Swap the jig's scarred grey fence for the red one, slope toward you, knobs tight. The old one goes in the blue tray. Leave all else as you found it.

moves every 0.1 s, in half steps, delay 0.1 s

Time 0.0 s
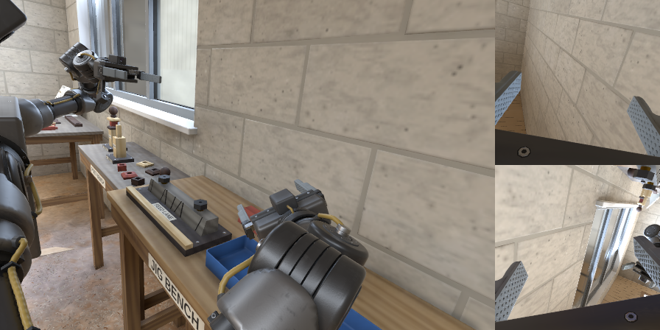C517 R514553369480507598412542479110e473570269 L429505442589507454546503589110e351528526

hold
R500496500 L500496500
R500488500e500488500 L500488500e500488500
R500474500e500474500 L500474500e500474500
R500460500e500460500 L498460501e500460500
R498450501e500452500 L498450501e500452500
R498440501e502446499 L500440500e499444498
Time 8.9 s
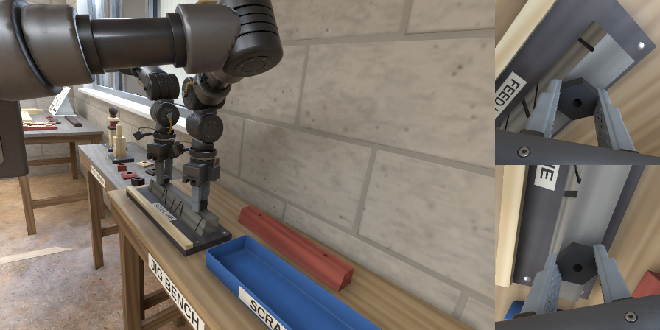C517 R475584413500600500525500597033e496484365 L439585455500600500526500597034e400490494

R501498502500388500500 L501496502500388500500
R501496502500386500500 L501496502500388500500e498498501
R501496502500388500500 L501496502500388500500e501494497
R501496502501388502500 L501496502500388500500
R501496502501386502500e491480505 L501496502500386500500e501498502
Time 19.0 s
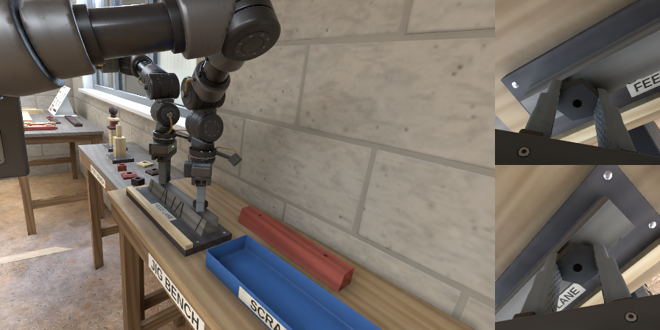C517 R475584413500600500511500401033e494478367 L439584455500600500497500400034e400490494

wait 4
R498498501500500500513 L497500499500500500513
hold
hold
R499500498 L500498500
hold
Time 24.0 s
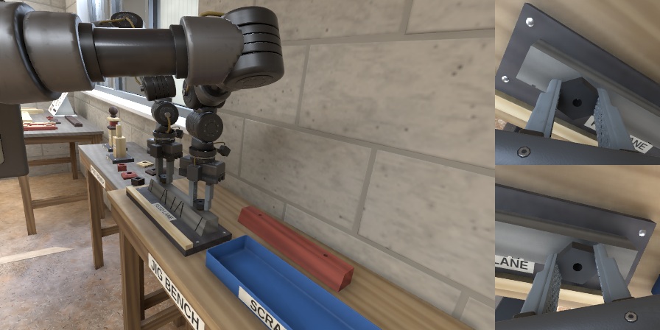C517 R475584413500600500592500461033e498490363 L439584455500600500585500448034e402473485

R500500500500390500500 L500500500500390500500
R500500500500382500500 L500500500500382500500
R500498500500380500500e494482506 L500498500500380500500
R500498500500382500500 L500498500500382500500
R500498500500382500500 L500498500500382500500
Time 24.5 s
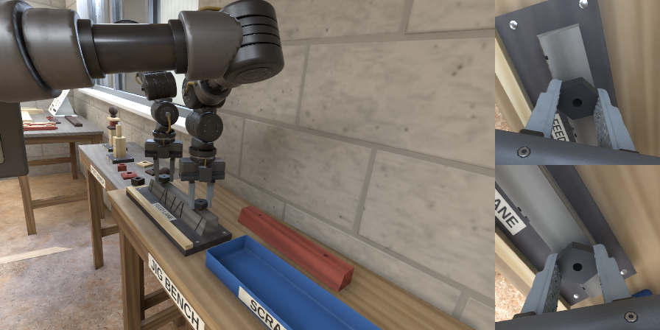C517 R475584413500600500590500544033e497487363 L439584455500600500595500530034e401479489

R500498500500382500500e494484506 L500498500500382500500e496518512
R500498500500384500500 L502498499500384500500
R500498500500382500500 L503498501500384500500
R500498500500380500500e494482506 L503498501499382498500
R501498502500380500500 L503498501499382498500
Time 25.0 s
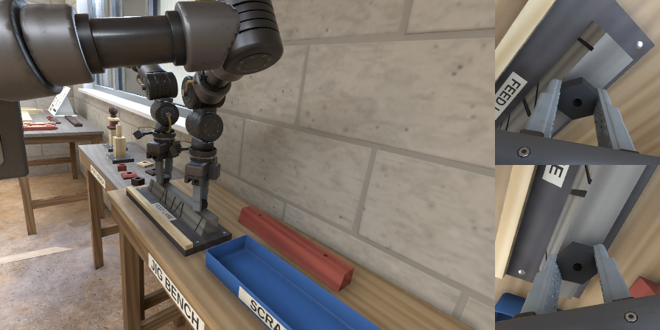C517 R475584413500600500512500599033e496483364 L439584455500600500526500597034e401484492

R501498502500384500500 L501496502500382500500
R501496502500384500500 L501496502500382500500e496518509
R501496502500382500500e493480507 L501496502500382500500
R501496502500382500500 L501496502500382500500e500500500
R501496502500380500500 L501496502500380500500e498494501
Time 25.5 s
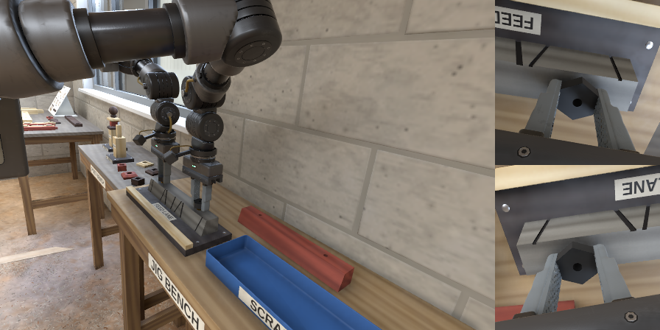C517 R475584413500600500422500563033e495480366 L439584455500600500432500574034e400490494

R501496502500382500500e497492502 L501496502500382500500
R499496503500384500500e502502496 L501496502500384500500e499492498
R499496503500384500500 L501496502500384500500
R499496503500382500500 L499496503500384500500e498498501
R499496503500382500500e499494498 L499494503500382500500e500492500
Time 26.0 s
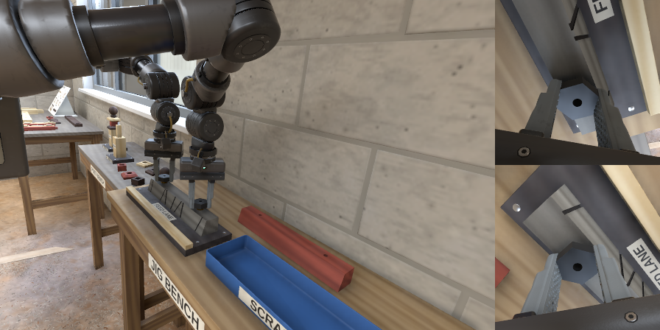C517 R475584413500600500406500467033e494478367 L439584455500600500402500481034e400490494

R499494503500382500500e504502495 L499494503500382500500
R499494503500382500500 L499494503500382500500e498494501
R498494501501380502500 L499494503500382500500e499490498
R498494501501386502500 L499494503500386500500
R498494501500424500500 L499494503500424500500
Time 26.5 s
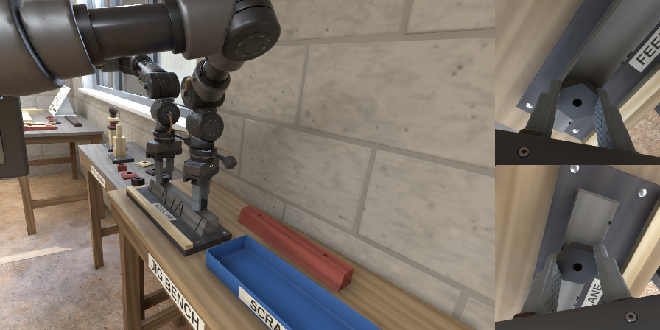C517 R475583413500600500478500402033e493477367 L439584455500600500463500407034e400489494

R498494501500466500500 L499494503500464500500
hold
hold
R498498501 L498500501500500500500
hold
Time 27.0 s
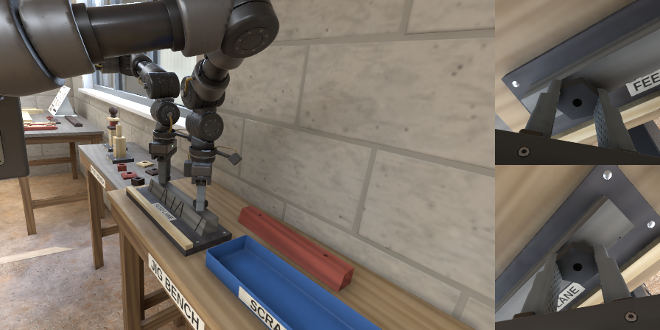C517 R475583413500600500512500401033e493476368 L439584455500600500497500400034e400491495

hold
hold
R498500501 L498500501500500500500
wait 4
R498500501500500500513 L498500501500500500513
hold
hold
R500500500
hold
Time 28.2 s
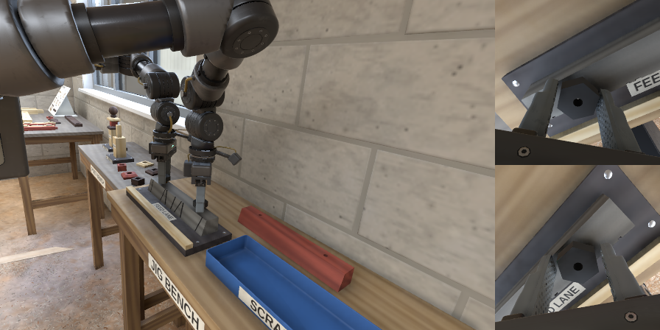C517 R475584413500600500512500401046e493477368 L439584455500600500498500400047e400491495

hold
R500498500500524500500 L502498499500526500500
R500496500500566500500 L500496500500570500500
R500496500500602500500 L500494500500604500500
R500498500500616500500 L500496500502616499500e503472489
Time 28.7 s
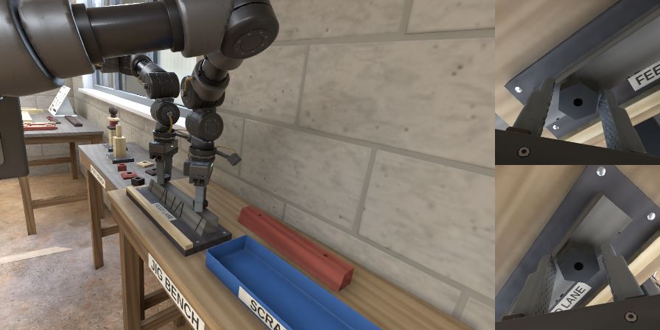C517 R475583413500600500493500400046e493477367 L439583455500600500478500402047e400490494

R500498500500618500500 L500498500502616499500
R500498500500618500500e506510494 L500500500500618500500
R500500500500616500500 L500500500500618500500
R500502500500616500500 L500500500500616500500e503474486
R500502500500618500500 L498500501500618500500
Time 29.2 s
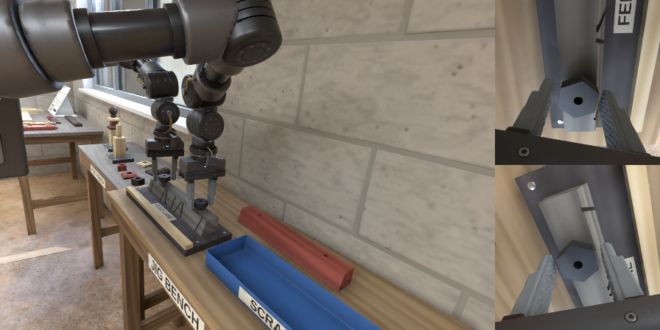C517 R475583413500600500412500452046e495481365 L439583455500600500406500466047e400484492

R500500500500618500500e504512495 L500500500500618500500
R499500498499618498500 L500500500500618500500
R498498501499618498500 L500500500500618500500
R498500501500616500500 L498500501500616500500e505474481
R500500500500616500500 L499500498500616500500
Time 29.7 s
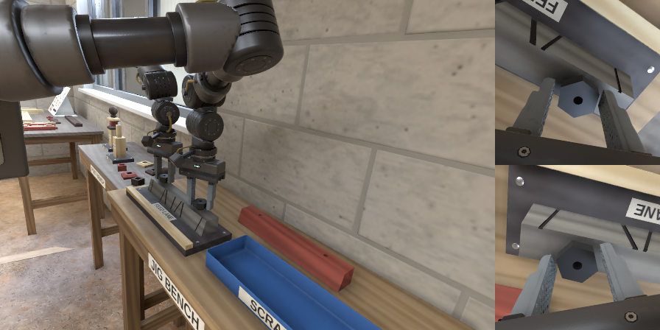C517 R475583413500600500413500549046e496485364 L439583455500600500421500562047e401478489

R501502497500618500500e504512495 L499500498500616500500
R500500500500618500500 L501500497499618498500
R498500501500616500500 L499500503499616498500e499494498
R498500501500618500500 L499500503500618500500
R498500501500618500500 L498500501500618500500e499504503
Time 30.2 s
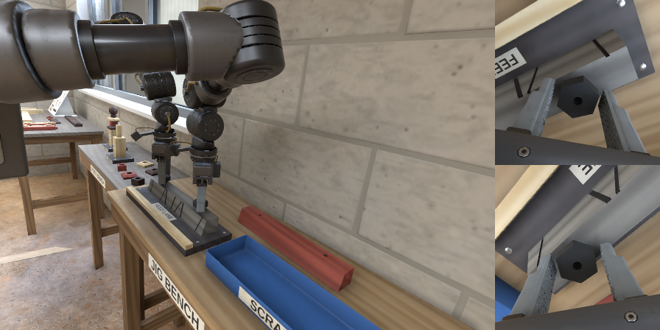C517 R475583413500600500494500600046e498488363 L439583455500600500509500600047e402473485

R500500500498618501500 L502500499500618500500
R500500500498618501500e498492504 L501500497500618500500e499504503
R500500500500618500500e496484505 L500500500500618500500e500502500
R500500500499616498500 L498500501500618500500
R497500499500616500500 L498500501500618500500e499502503
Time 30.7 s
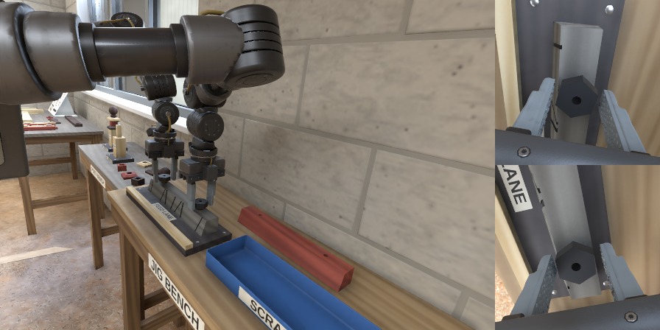C517 R475583413500600500581500558046e498489363 L439584455500600500589500545047e402474485

R500500500500618500500e502508499 L500500500500618500500
R502500499500620500500e498490501 L502500499500618500500
R500500500500594500500 L500500500500592500500
R497500499500550500500 L499500498500550500500
hold
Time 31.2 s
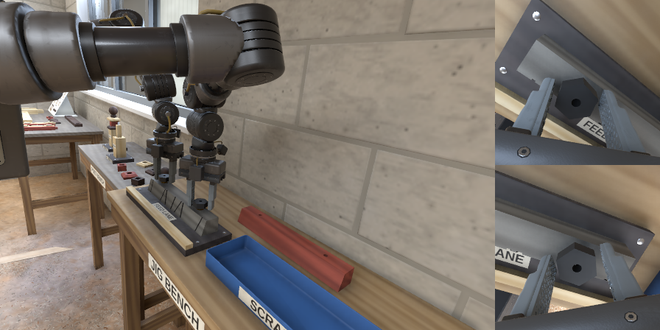C517 R475583413500600500594500467046e498489363 L439584455500600500588500453047e402472483

hold
hold
R500498500500500500460 L500498500500500500460
R500498500500500500460 L498498501500500500460
R500498500500500500460 L498498501500500500460
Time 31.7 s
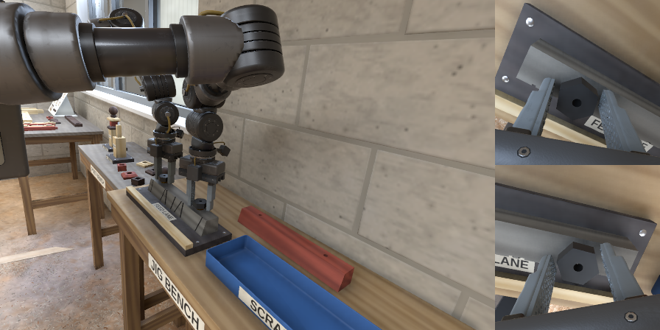C517 R475584413500600500592500460046e498489363 L439584455500600500585500447045e402471483

R500500500500500500460 L500500500500500500490
R500500500500500500466 L500500500500500500490
L500500500500500500490
R500500500500476500500e498488501 L500500500500476500500
R500500500500432500500 L500500500500432500500
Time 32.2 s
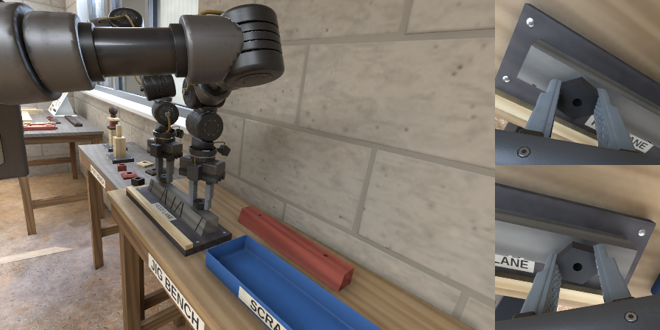C517 R475583413500600500592500460033e498489363 L439584455500600500585500447034e402471483

R500500500500398500500 L500500500500398500500
R500500500500384500500 L500500500500384500500
R500500500500382500500e496486505 L500498500500382500500
R500498500500380500500 L500498500500382500500
R500498500500382500500 L500498500500382500500
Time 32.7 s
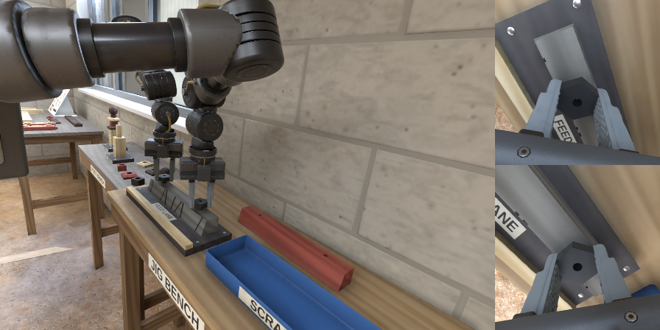C517 R475583413500600500593500537033e497486364 L439584455500600500598500522034e402476487

R500498500500384500500e493480507 L502498499500384500500
R500498500500382500500 L502498499500382500500e497518511
R500498500500382500500 L503498501500384500500
R501498502500384500500 L503498501500384500500
R501498502500384500500 L503498501500384500500
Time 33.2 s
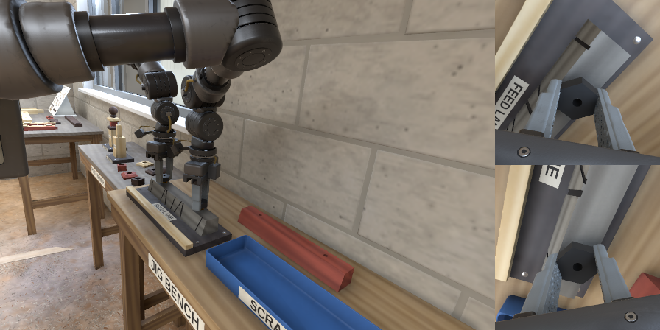C517 R475583413500600500518500598033e495482365 L439583455500600500533500594034e401482491

R501498502500382500500e493480507 L503498501500382500500
R501498502500382500500 L501496502500384500500
R501496502500384500500 L501496502500384500500e496514509
R501496502500382500500 L501496502500382500500
R501496502500382500500 L502496503500382500500
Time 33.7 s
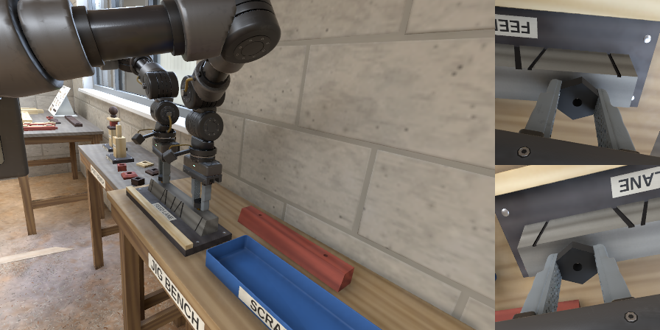C517 R475583413500600500427500568033e494478366 L439583455500600500439500579034e400488494

R501496502500382500500e502502496 L502496503500382500500e498502501
R499496503500384500500 L502496503500384500500e501492497
R499496503500384500500 L502496503500384500500
R499496503500382500500e498494501 L500496504500382500500e499492498
R499496503500382500500e505504492 L499496503500382500500
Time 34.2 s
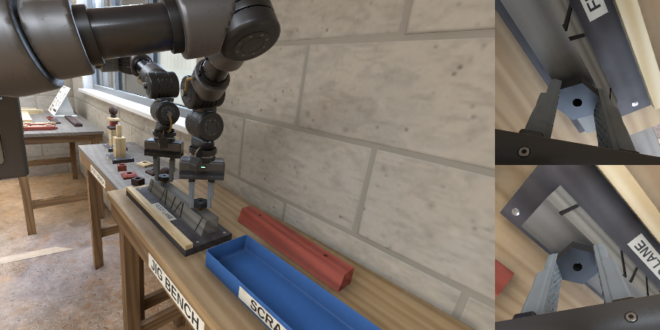C517 R475583413500600500403500474033e493477367 L439583455500600500400500491034e400490494

R499496503500382500500 L499494503500384500500e498498501
R499494503500382500500 L499494503500382500500e498494501
R499494503500382500500 L499494503500382500500
R498494501500384500500 L499494503500384500500e498502504
R498494501500406500500 L499494503500406500500
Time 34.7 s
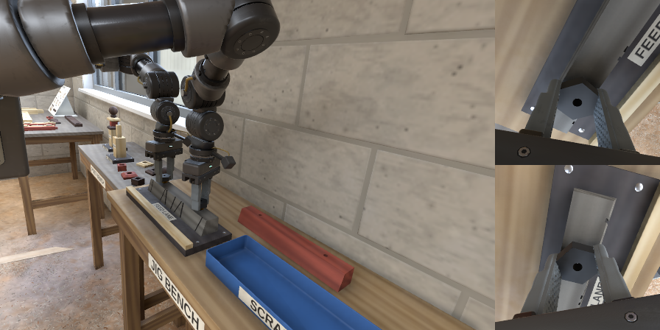C517 R475583413500600500470500405033e493477367 L439583455500600500454500411034e400489494

R498494501500450500500 L499494503500450500500
hold
hold
hold
R498498501 L498500501500500500500
hold
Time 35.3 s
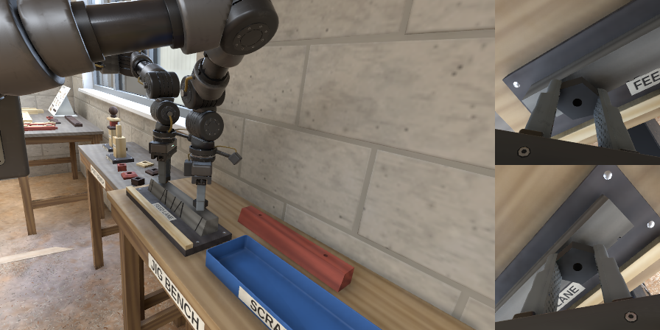C517 R475583413500600500512500401033e492475368 L439583455500600500496500400034e400491495

hold
hold
R500500500 L500500500500500500500
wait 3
R498500501500500500513 L498500501500500500513
hold
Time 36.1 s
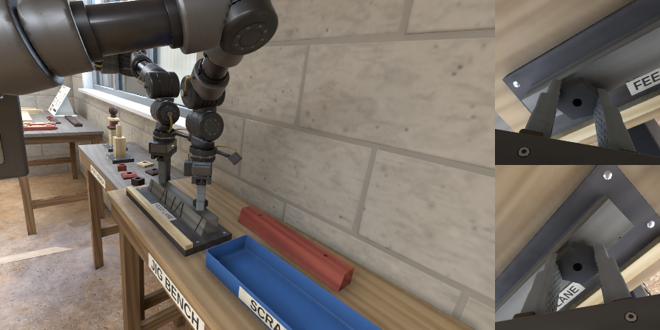C517 R475583413500600500512500401033e493475368 L439583455500600500496500400034e400491495

hold
hold
R500498500500510500500 L500498500500512500500
R500496500500548500500 L500496500500550500500
R500496500500590500500 L500496500500590500500
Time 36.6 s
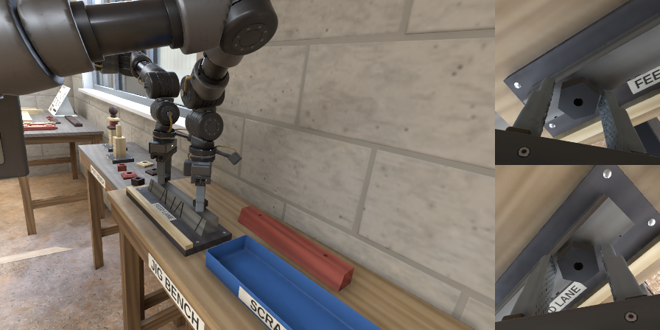C517 R475583413500600500507500400046e492475368 L439583455500600500490500400047e400491495

R500498500500614500500 L500496500500614500500e502476492
R502500499500616500500 L500498500500618500500
R500500500500618500500e506512494 L500498500500618500500
R500500500500618500500 L499500498500618500500
R500498500500618500500 L502500499500618500500e503472486
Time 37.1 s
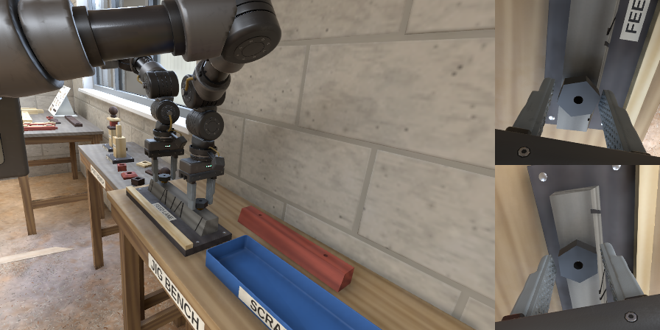C517 R475583413500600500423500436046e494479366 L439583455500600500413500450047e400486493

R499500498500618500500 L500500500500616500500
R499500498500618500500 L500500500500618500500
R499500498500616500500e503512498 L500500500500616500500
R500500500500616500500 L500500500500618500500
R498500501500618500500 L498500501499618498500e502472485
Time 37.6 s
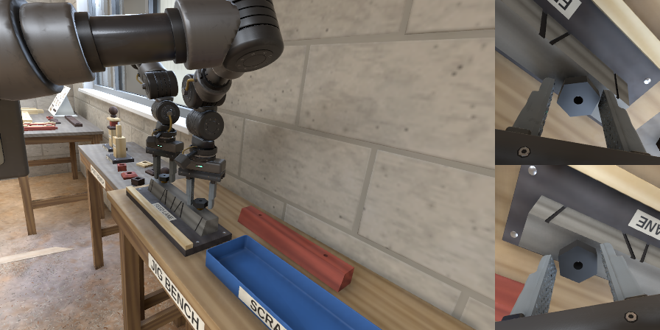C517 R475583413500600500405500531046e496483364 L439583455500600500412500547047e401481490

R498500501500618500500 L497500499499618498500
R500500500500620500500 L500498500500618500500
R500502500500618500500e502510499 L501500497500618500500
R502500499498618501500 L500500500500618500500
R500500500498618501500 L498500501500618500500e500492496
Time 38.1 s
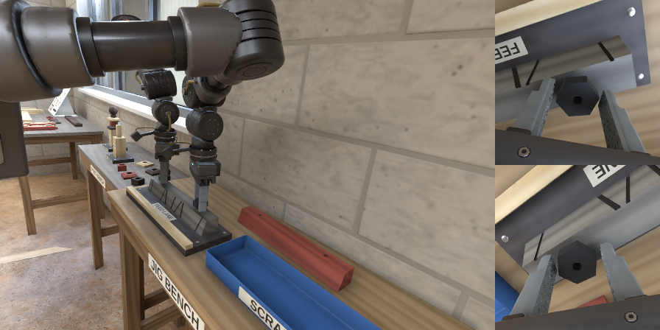C517 R475583413500600500475500597046e497486363 L439583455500600500492500600047e402475486

R498500501500618500500 L499498503500618500500
R500500500499616498500 L500500500500616500500e501496497
R500500500500618500500 L500500500500618500500e500498500
R500500500500618500500 L499502498500618500500e499502503
R498500501500618500500e498492504 L500502500500618500500e499504506
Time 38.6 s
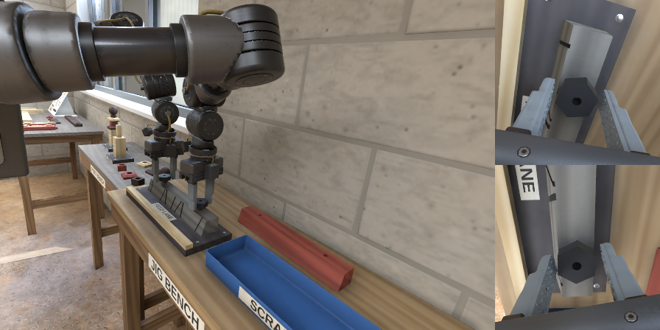C517 R475583413500600500569500573046e498489362 L439583455500600500580500560047e402473485

R500500500498618501500 L500500500500618500500
R500500500500618500500e498496501 L500500500500618500500e499502503
R499502498500618500500 L500500500500618500500
R500500500500606500500 L500500500500606500500
R500500500500570500500 L500498500500570500500
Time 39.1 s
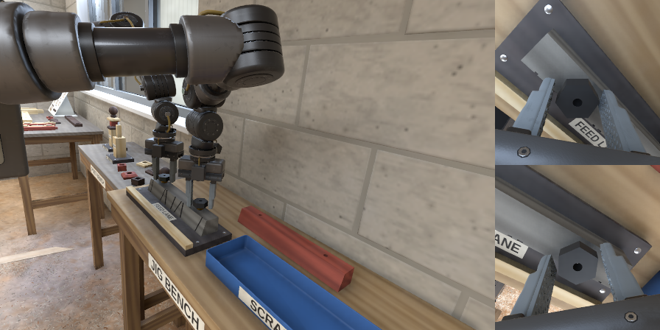C517 R475583413500600500598500481046e498489362 L439583455500600500594500465047e402474485

R500500500500528500500
hold
L500500500500500500500
hold
R500500500500500500460 L500500500500500500460
R500500500500500500460 L500500500500500500460
